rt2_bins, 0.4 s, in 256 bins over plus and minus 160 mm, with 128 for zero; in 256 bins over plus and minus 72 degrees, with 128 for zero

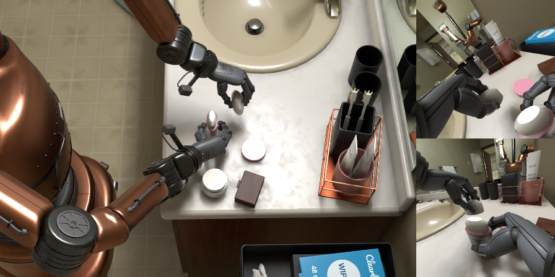R 555 16 51, 0 86 -51, 100 0 -1, 26, tips 14 19 105, 20 58 105, 6 58 105, -8 36 47. L 615 60 92, 19 -26 -95, -98 -3 -19, 19, tips 18 -23 105, 18 -55 106, 3 -55 105, -10 -50 102. Camera 561 -659 1312, -1 45 -89, 100 -1 -2

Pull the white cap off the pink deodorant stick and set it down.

0 127 128 129 128 128 128 94 127 120 128 128 137 128 127 136 128 128 128 133 132 131 82 128 128 128 239 127 140 135 128 120 131 127 124 130 127 126 129
